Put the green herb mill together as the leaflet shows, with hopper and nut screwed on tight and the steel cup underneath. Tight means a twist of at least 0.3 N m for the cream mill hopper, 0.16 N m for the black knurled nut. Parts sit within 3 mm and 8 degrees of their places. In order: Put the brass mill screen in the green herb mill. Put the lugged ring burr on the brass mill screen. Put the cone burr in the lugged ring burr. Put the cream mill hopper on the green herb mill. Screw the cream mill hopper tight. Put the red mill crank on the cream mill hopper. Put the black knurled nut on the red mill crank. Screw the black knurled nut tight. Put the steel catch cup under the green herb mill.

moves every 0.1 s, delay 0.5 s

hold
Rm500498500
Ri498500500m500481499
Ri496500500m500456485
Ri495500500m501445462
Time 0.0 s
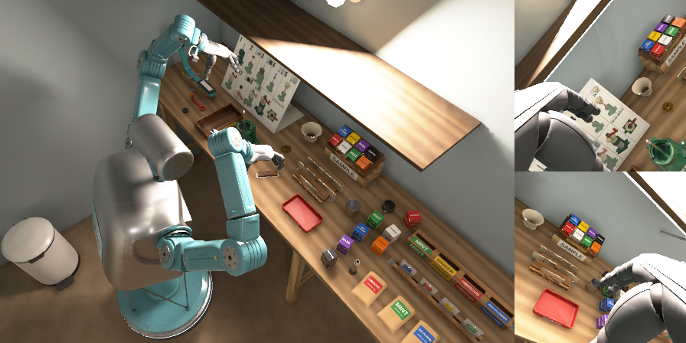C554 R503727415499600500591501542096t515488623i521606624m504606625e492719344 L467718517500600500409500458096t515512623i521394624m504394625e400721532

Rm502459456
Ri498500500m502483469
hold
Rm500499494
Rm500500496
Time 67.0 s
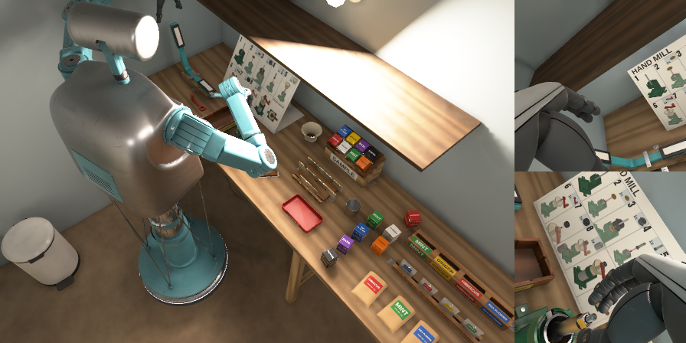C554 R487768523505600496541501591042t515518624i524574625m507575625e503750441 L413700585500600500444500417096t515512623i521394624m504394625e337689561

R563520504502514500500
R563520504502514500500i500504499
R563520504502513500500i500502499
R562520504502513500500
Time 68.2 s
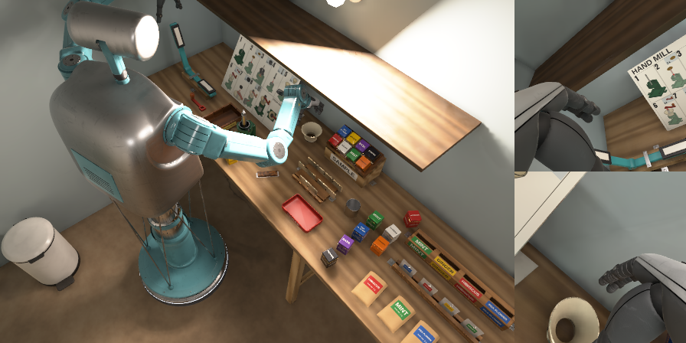C554 R556788528499600499581501559096t515488623i524606624m507606626e510741445 L414700585500600500445500417096t515512623i521394624m504394625e337689561

hold
hold
hold
hold
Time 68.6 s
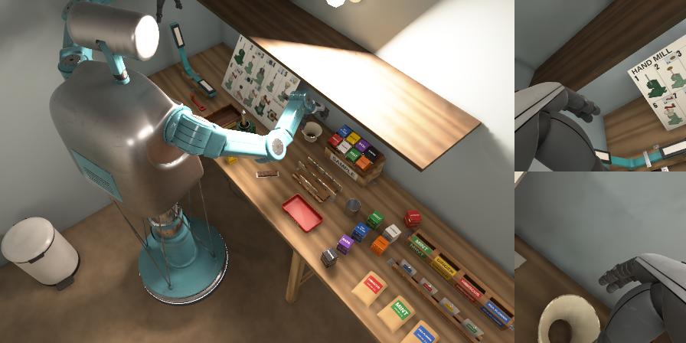C554 R559794528499600500582501557096t515488623i524606624m507606626e509741447 L413700584500600500444500417096t515512623i521394624m504394625e337689561

hold
R500503500
R499508500
R499515500
R499519500
R499520500
R500518500500500499500
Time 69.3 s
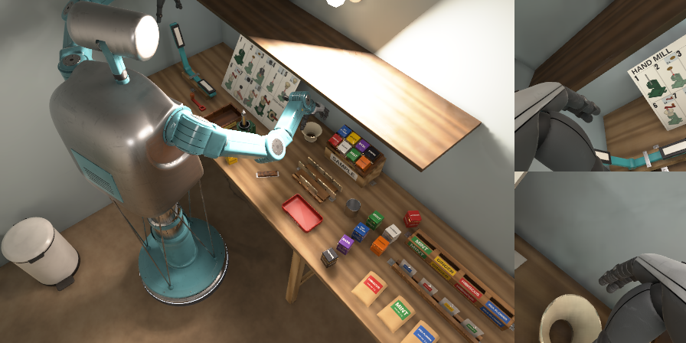C554 R559794528500600500582500557096t515488623i524606624m507606626e509741447 L414700584500600500444500417096t515512623i521394624m504394625e337689561

R500512500
R500507500
hold
hold
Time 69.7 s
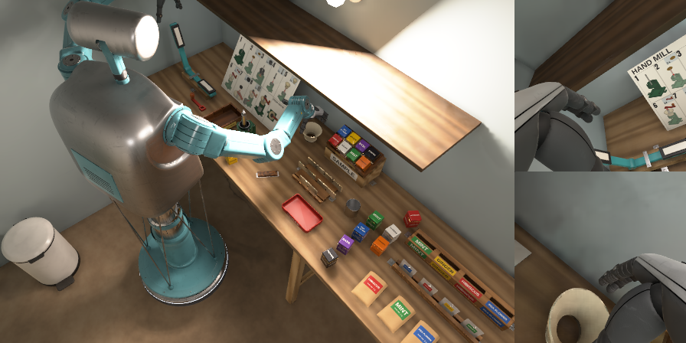C554 R558802528499600500582501557096t515488623i524606624m507606626e507742449 L414700584500600500444500417096t515512623i521394624m504394625e337689561

hold
hold
R500500500
hold
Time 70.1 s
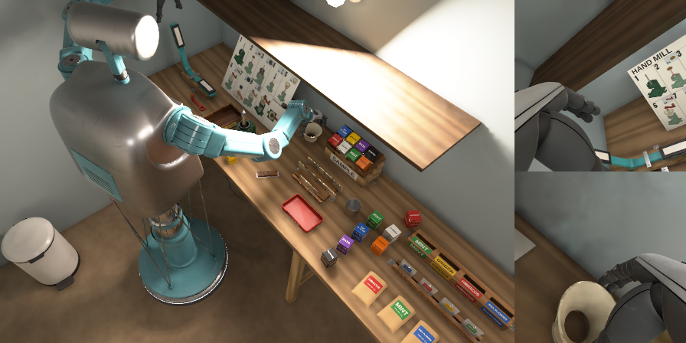C554 R558805528500600500582500557096t515488623i524606624m507606626e506743450 L414700584500600500444500417096t515512623i521394624m504394625e337689561

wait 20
Rt500509501i500491501m500495499
Rm500495499
Rt500508501i500492501m500495500
Rt500501500i500499500m500494500
Rm500494500
Rm500494500
Rt500505501i500497501m500499501
Rt500514502i499493501m500496501
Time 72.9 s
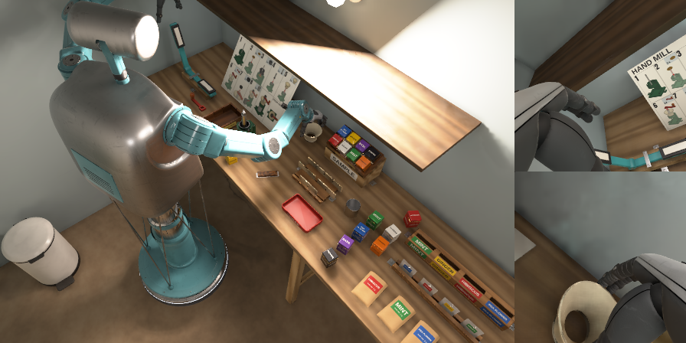C554 R558805528500600500582500557090t515495624i524598625m507602625e506743450 L414700584500600500444500417096t515512623i521394624m504394625e337689561

Rt500521502i499490501m500493500
Rt501522501i499489501m500490499
R500498500 L502501497500501500500
R500495500m500491500 L505504489500502500500
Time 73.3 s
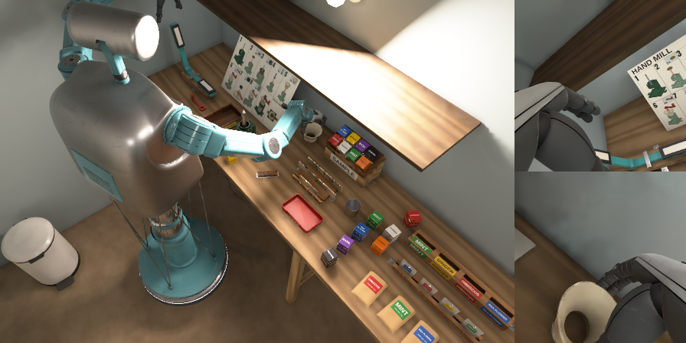C554 R558805528500600500582500557088t515494624i524598625m507596625e506743450 L414700584500600500444500417096t515512623i521394624m504394625e337689561

R499489499 L511510477500505500500
R495479497 L519517462500509500500
R488470493e509502479 L525521450500512500500
R477464486 L527524444500513500500
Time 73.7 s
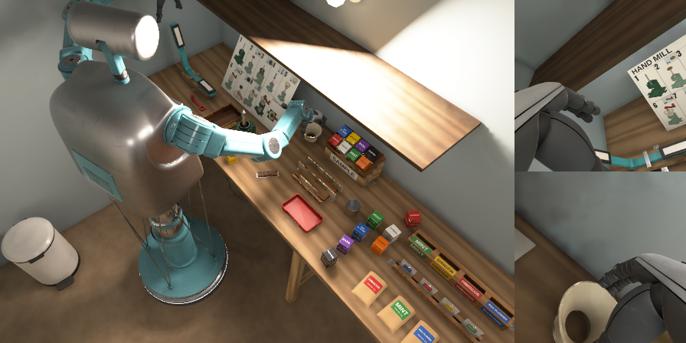C554 R558805528500600500582500557084t515497624i524597625m507596625e506743450 L414700584500600500444500417096t515512623i521394624m504394625e337689561

R466465480 L528525443499513500500
R460467477 L527523445499513500500
R463474479 L522520453499511500500
R473482484 L516514467500508500500e520503501
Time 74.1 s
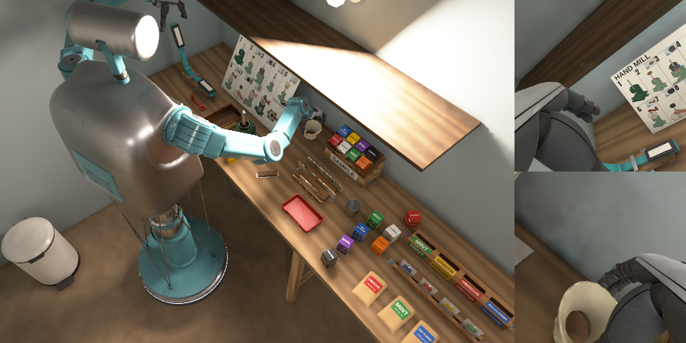C554 R556797527500600500582499557084t515497624i524597625m507596625e508743445 L421706569500600501435500424096t515512623i521394624m504394625e341692562

R485490491 L509508482500505500500
R494496497 L504503493
hold
hold
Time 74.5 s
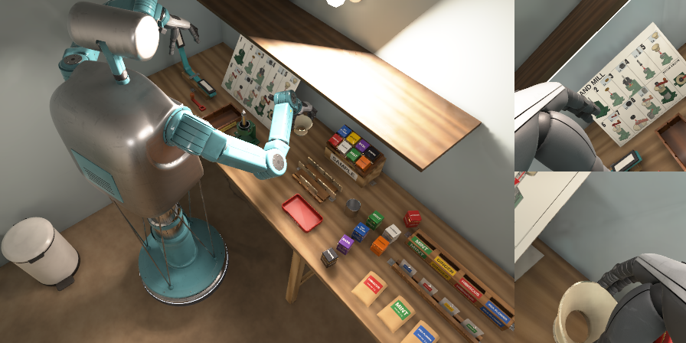C554 R541783518501600500582499557084t515497624i524597625m507596625e509747432 L432716547500600500422500437096t515512623i521394624m504394625e353696563

R500500500
B500502498
B500507489
B500516476
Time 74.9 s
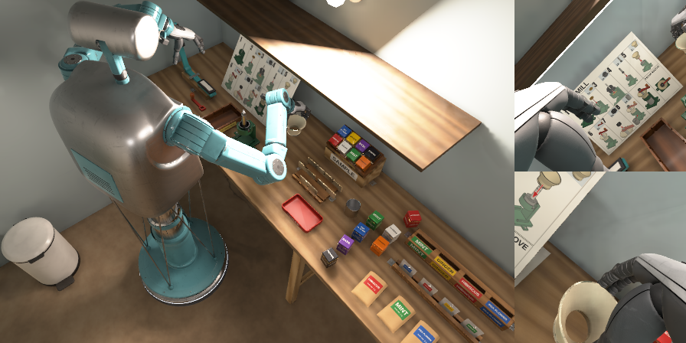C554 R537781516500600500582500557084t515497624i524597625m507596625e509747430 L435718542500600500419500441096t515512623i521394624m504394625e356696563

B500525463
B501534452
B501540442
B502545434
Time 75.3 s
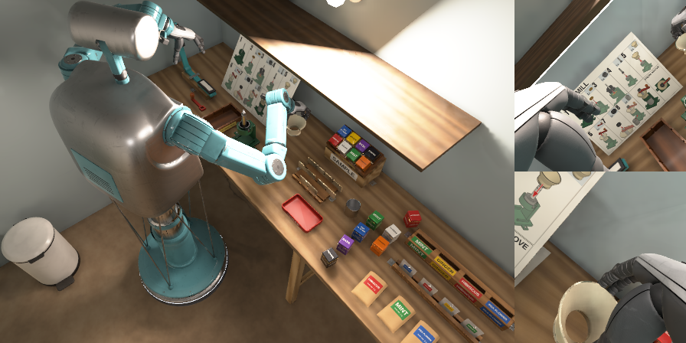C554 R537781514500600500583500556084t515497624i524597625m507596625e508747429 L435718542500600500419500442096t515512623i521394624m504394625e357696564

B502548429
B503550426
B503550426
B503549428
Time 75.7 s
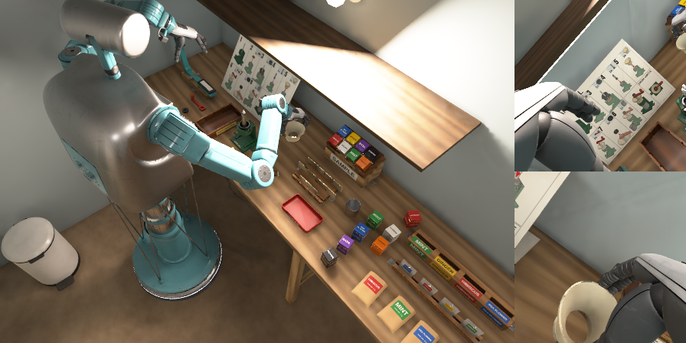C554 R534781503500600500590500544084t515497624i524597625m507596625e493747422 L437718544500600500411500454096t515512623i521394624m504394625e363696577

B502546433
B501541440
B501535448
L500500499 B501528459
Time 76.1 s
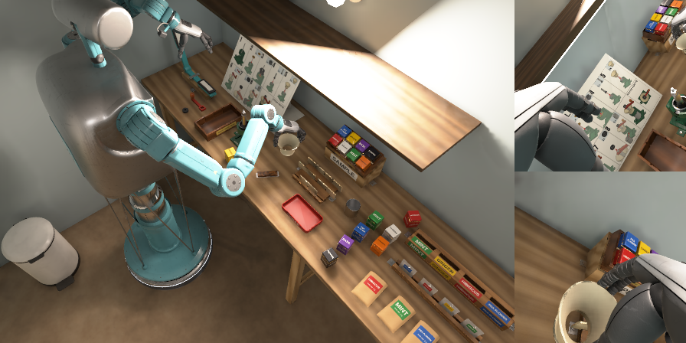C554 R527781485500600500597500523084t515497624i524597625m507596625e469747415 L441718547500600500403500475096t515512623i521394624m504394625e376696596

B501520471
B500510484
hold
hold
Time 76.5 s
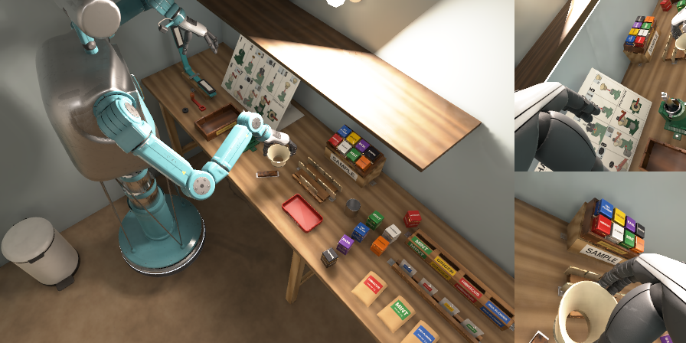C554 R517781472500600500600500504084t515497624i524597625m507596625e448747414 L445718549500600500400500493096t515512623i521394624m504394625e390696609

hold
hold
hold
hold
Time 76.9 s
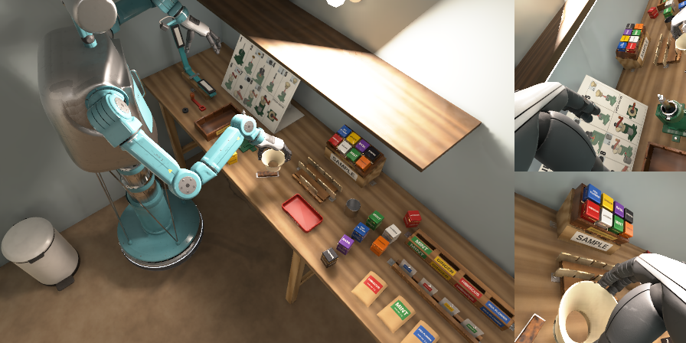C554 R514781468500600500600500498084t515497624i524597625m507596625e441747415 L447718550500600500400500499096t515512623i521394624m504394625e395696613

hold
R497494506500494500500t500520501i499488501 L501506503500501500500
R494487513500486500500 L503514507500502500500
R490475524500474500500 L506527512500503500500
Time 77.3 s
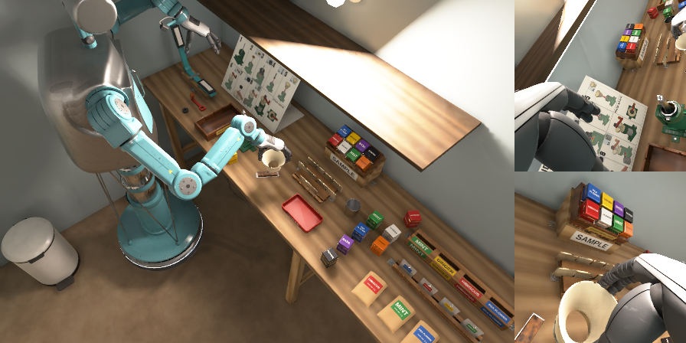C554 R514781468500600500600500498084t515498624i524597625m507596625e442747415 L447718550500600500400500499096t515512623i521394624m504394625e395696613

R485465534500463500500 L508539517500505500500
R482459542500455500500 L510549521500507500500
R480457545500452500500 L511553524500508500500
R478458547500451500500 L512555524500509500500
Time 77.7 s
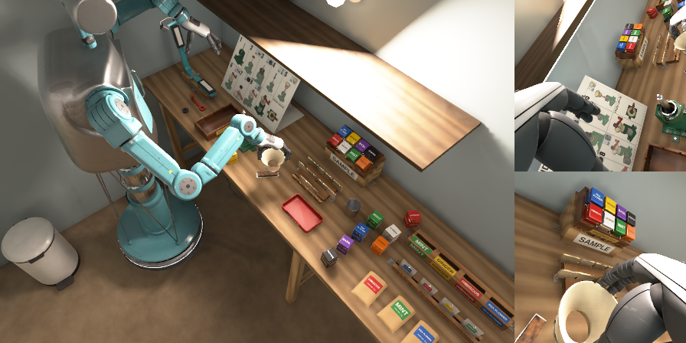C554 R513778471500600500600500508084t515497624i524597625m507596625e442746414 L447721551500600500400500500096t515512623i521394624m504394625e394698614

R476461549500450501500 L512556523500511500500
R473466552500450501500 L513556523500514499500e480515504
R471471553500450500500 L514554524500517499500
R471481549500450500500 L517549526499519499500
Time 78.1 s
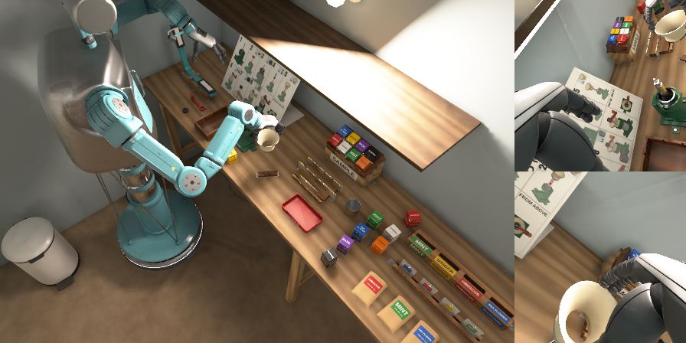C554 R506762487501600500577500564084t515497624i524597625m507596625e449739415 L451740559500600500400500510096t515512623i521394624m504394625e384709618

R473492542500453501500 L522543529499520500500
R480512529500461501500 L526533531500521500500
R487529517501471500500 L527522530501520499500
R494540507501483500500 L521513523501515499500
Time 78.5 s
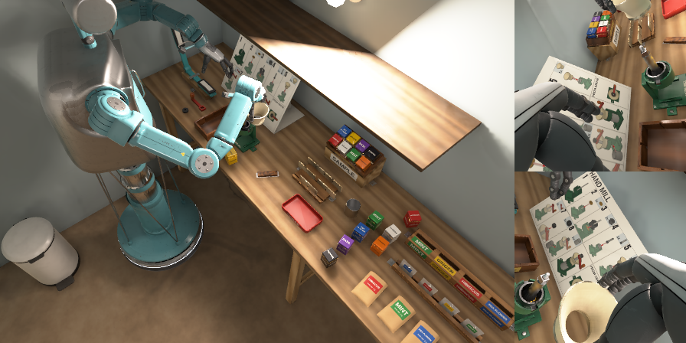C554 R495748509501600500515500599084t515497624i524597625m507596625e459730430 L457764569500600501405499530096t515512623i521394624m504394625e375716620

R498544502500493500500 L514507515500510499500
R499545500500498499500 L507503508500505499500
R499541500
R500530500
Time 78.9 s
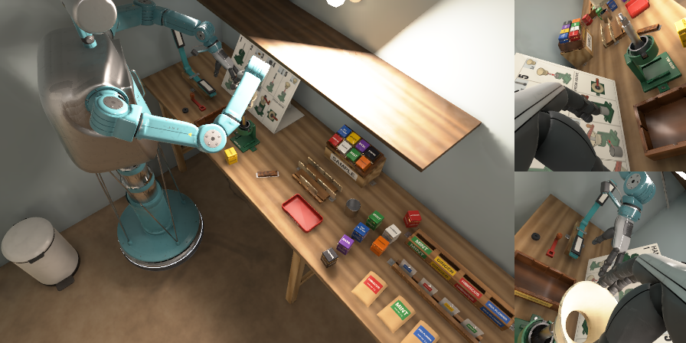C554 R486751522500600500458500591084t515497624i524597625m507596625e461726446 L467779582499600500417499556096t515512623i521394624m504394625e381719616

R500518499
R500508500
R500503500
hold
